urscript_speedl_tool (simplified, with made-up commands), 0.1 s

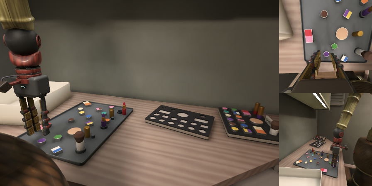R -327 290 487, 0 100 0, 97 0 -26, 37. Base. Camera 350, 1 31 95, 100 -2 0

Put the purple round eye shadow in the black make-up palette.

speedl(in_tool([-0.005, 0.015, 0.017, 0.00, 0.00, 0.00]), a=5)
rq_move(183)
set_base([0.000, 0.000, 0.00])
